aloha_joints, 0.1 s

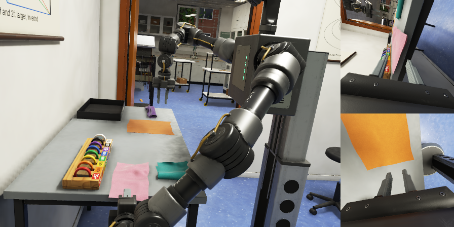R joints 111 41 -117 124 -70 6 75, 444 -279 173, 0 0 -100, -100 -9 0, 27. L joints 44 47 -87 38 -3 90 -47, 506 393 2, 15 -98 -9, -1 9 -100, 47. Torso joints 802. Base. Camera 406 1113 464, -1 -97 -25, -100 -1 9
[0.761, 0.823, -1.516, 0.659, -0.054, 1.562, -0.825, 0.43, 1.935, 0.712, -2.048, 2.157, -1.228, 0.100, 1.312, 0.25, 0.802, 0.000, 0.000, 0.000]

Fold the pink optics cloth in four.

[0.754, 0.834, -1.502, 0.698, -0.060, 1.530, -0.821, 0.43, 1.935, 0.712, -2.048, 2.158, -1.229, 0.100, 1.313, 0.25, 0.802, 0.000, 0.000, 0.000]
